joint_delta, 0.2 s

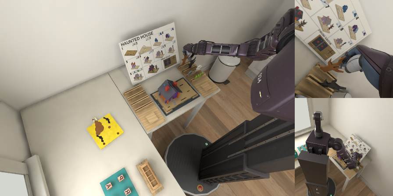R joints -15 38 3 83 -7 -47 53, 344 -498 142, -5 -26 -96, 78 -62 12, 0, tips 13 35 104, 20 45 105, 5 45 105, -8 35 48, -18 34 44. Torso joints 926. Base. Camera 362 359 921, 14 -49 -86, -95 -32 3

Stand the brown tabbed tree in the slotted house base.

R480431488590401454539501t505533478i495481490m499482488r499501499l499501499 B500500500
